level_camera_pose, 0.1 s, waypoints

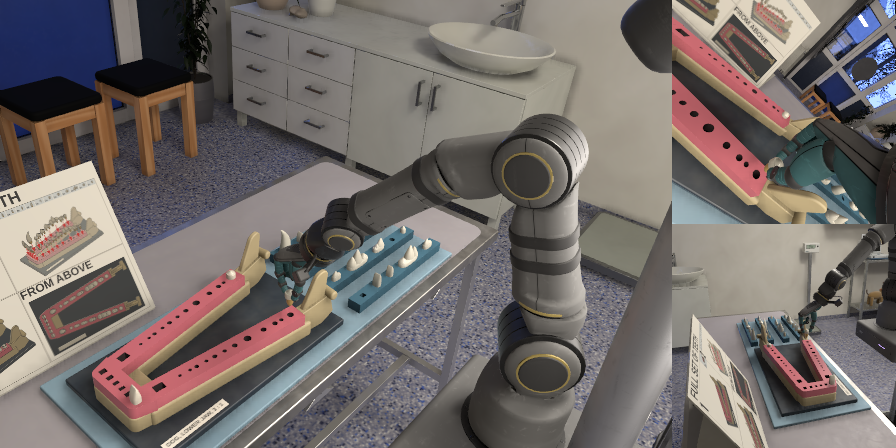R -35 673 824, 1 100 0, -69 0 73, 5, tips 13 27 105, 13 53 106, 6 37 55. Base. Camera 1608, 4 54 84, 100 -7 0
R491668456501600500431500573005t500500500i500500500m500500500 B500500500

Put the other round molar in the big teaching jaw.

R491670455501600500431501573000t500508498i502491498 B500500501
